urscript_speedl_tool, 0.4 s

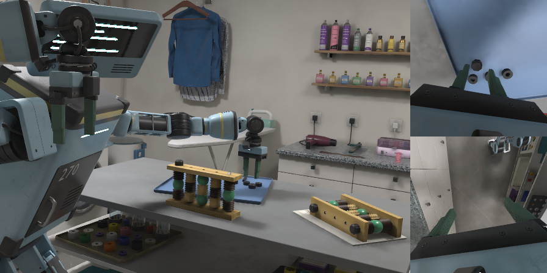R -251 145 900, 0 100 0, 22 0 97, 110. L 208 437 1839, 0 100 -1, -78 1 63, 42. Base. Camera 1338, 1 15 99, 100 -4 0

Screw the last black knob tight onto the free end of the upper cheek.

speedl(in_tool([0.000, 0.000, 0.000, 0.00, 0.00, 0.00]), a=5) # right
rq_move(0) # right
speedl(in_tool([-0.009, -0.009, 0.053, 0.00, 0.00, 0.00]), a=5) # left
rq_move(159) # left
set_base([0.000, 0.000, 0.000])
